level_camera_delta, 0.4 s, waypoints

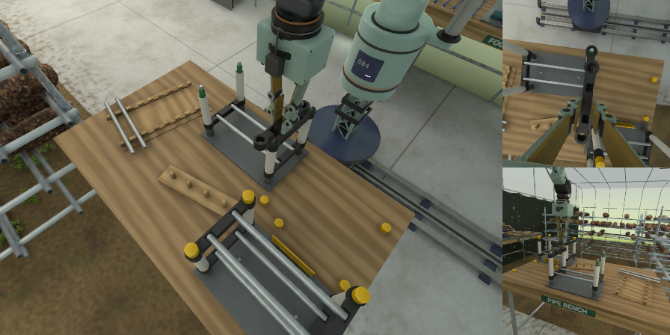R 82 485 444, 0 100 -2, 71 -1 -70, 23. Camera 777, 1 85 53, 100 -1 0

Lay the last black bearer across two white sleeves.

R407492625502499500477
